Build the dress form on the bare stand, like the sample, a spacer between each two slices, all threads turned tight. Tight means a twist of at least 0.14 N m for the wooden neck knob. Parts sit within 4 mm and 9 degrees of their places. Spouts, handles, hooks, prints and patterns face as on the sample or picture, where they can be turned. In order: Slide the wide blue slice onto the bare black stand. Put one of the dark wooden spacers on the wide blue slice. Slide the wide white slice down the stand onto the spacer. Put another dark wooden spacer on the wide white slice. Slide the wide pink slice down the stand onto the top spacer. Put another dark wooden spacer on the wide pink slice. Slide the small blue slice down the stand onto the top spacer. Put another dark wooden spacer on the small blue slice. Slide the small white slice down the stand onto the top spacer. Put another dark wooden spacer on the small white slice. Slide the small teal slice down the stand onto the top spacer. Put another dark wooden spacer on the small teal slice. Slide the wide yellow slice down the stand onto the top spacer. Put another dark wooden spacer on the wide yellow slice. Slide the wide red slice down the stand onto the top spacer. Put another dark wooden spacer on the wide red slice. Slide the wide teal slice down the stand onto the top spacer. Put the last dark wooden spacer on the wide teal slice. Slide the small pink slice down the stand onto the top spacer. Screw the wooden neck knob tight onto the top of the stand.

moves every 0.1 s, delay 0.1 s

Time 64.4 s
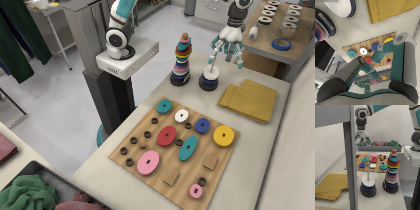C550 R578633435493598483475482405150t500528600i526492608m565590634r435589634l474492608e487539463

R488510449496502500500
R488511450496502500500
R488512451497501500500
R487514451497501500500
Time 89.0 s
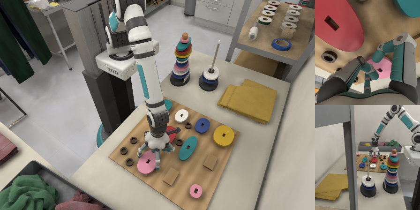C550 R496702351497600496444495417111t500528600i526492608m549566647r451565646l474492608e475558411

Rm495496500r507495500
R500494501m493496500r509496501
R500487501m491496501r510498501
R500481501m487496501r511500502
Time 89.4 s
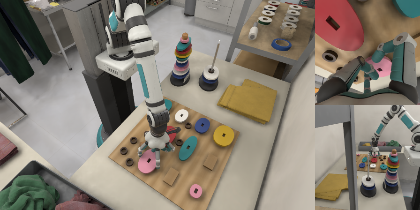C550 R497701352497600496444495417107t500528600i526492608m549563646r453561646l474492608e475558411

R500476502
R504468508
R509462516
R514460525500499500500
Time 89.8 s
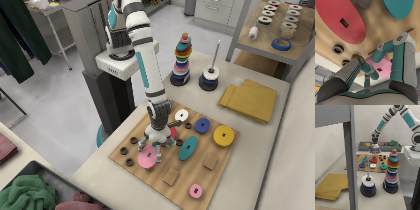C550 R498689354497600496444495417107t500528600i526492608m548562646r453563647l474492608e473552417

R517463531
R519466534500498500500
R520469536500497500500
R521471538501497500500
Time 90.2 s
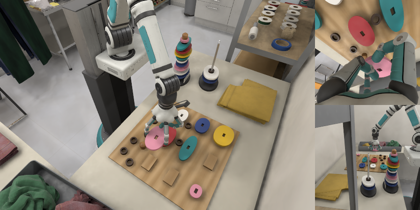C550 R506673367497600495446494416107t500528600i526492608m548562646r453563647l474492608e471542433

R522472538501497500500
R522473539501497500500
R522475540501497500500
R523476540500496499500
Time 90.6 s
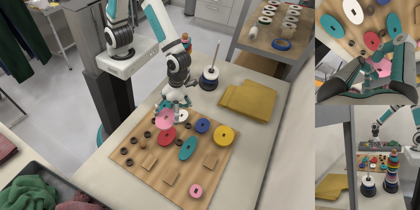C550 R516661385497600495450494413107t500528600i526492608m548562646r453563647l474492608e468536447

R523476540500496499500
R523476540501497500500
R523478540501497500500
R524478539501497500500
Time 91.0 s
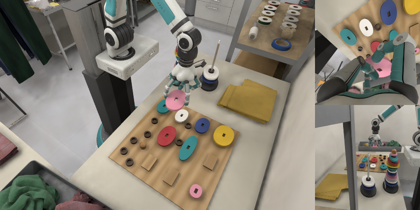C550 R527651403497600495455494411107t500528600i526492608m548562646r453563647l474492608e463533459

R524478540501497500500
R524479540501497499500
R524479540501497499500
R524479540501497500500
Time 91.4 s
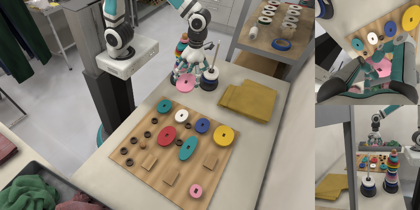C550 R538642421498600495459494409107t500528600i526492608m548562646r453563647l474492608e459532464

R524479540501497500500
R524479540501496500500
R524479540500496499500
R525481540500497499500
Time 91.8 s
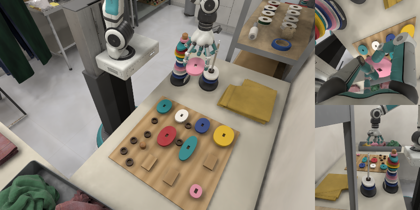C550 R549632439498600495465494407107t500528600i526492608m548562646r453563647l474492608e459532467

R525481541501497500500
R525482541501497500500
R525483540501497500500
R525485541501497500500
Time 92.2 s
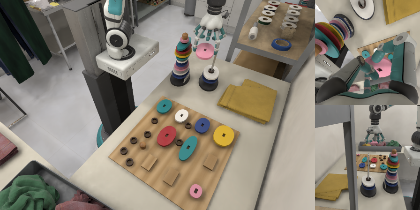C550 R561624457498600495469494405107t500528600i526492608m548562646r453563647l474492608e464532468

R526486541501497499500
R526488541501497499500
R527492541500497500500
R528499540500498500500
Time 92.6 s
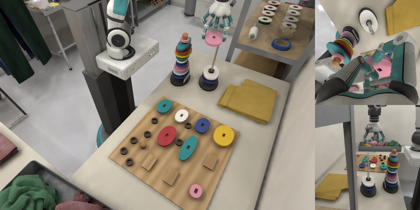C550 R574619476498600495473495404107t500528600i526492608m548562646r453563647l474492608e473534471

R527505538
R522513530501499499500
R515519520
R507518509
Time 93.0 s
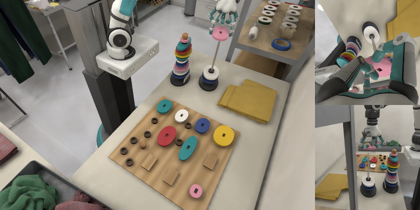C550 R585623491498600495475495403107t500528600i526492608m548562646r453563647l474492608e487539476

R501513502
R499506500
hold
hold
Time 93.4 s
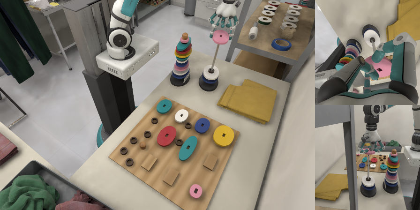C550 R587628493499600496475495403107t500528600i526492608m548562646r453563647l474492608e490541477

R498499499
hold
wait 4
R498499499
hold
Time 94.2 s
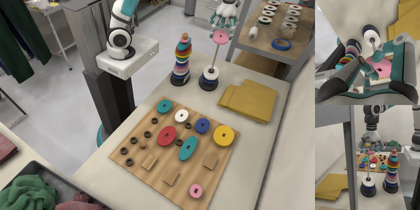C550 R587629492499600496475495403107t500528600i526492608m548562646r453563647l474492608e490541477

hold
R498498500
hold
hold
R499499499499501501500
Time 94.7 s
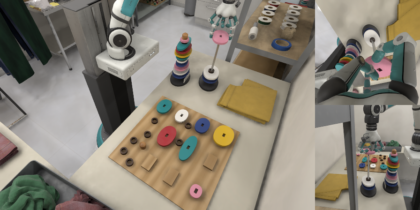C550 R586628492499600496475495403107t500528600i526492608m548562646r453563647l474492608e490541477

R499500499498502501500
R499501499497502501500
R499500499497502501500
R499500499497501501500
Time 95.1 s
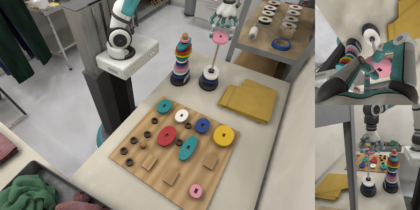C550 R587629492497600493473492404107t500528600i526492608m548562646r453563647l474492608e491542477

R499501499497501501500
R499504499
R499506500499501500500
R498507499
